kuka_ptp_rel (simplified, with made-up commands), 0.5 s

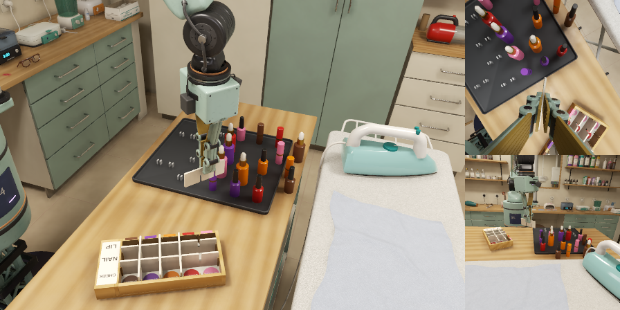R joints -10 33 115 6 34 -46, 691 141 159, -3 6 -100, 77 -63 -6, 3. Torso joints 148. Camera 956 -569 729, -22 78 -58, 95 30 4

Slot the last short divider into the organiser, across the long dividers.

PTP_REL {A1 4.68, A2 1.06, A3 -0.99, A4 0.68, A5 0.59, A6 -25.77}
GRIP(0.0)
